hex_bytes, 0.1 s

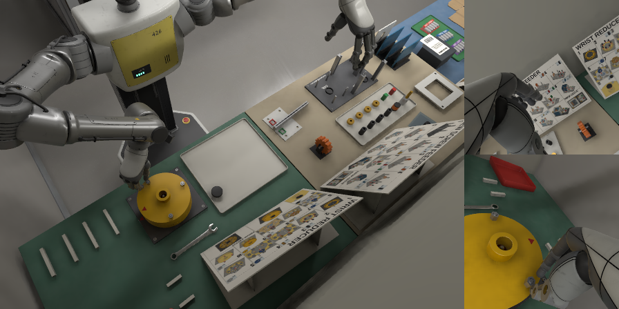R -248 940 387, 0 100 0, -36 0 -93, 5, tips 16 35 135, 17 66 136, 7 47 80, -11 43 71. L 331 618 656, 0 100 0, -60 0 80, 104, tips 9 10 133, 25 -112 135, 7 -113 135, -11 -113 131. Base. Camera 1025, 4 88 46, 100 -4 0

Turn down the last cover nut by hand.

84E7C67FF800800800F2C8008008007F380280B8008008008008008007FA7F9805800800800000800800800800800800800800800800800800800800800
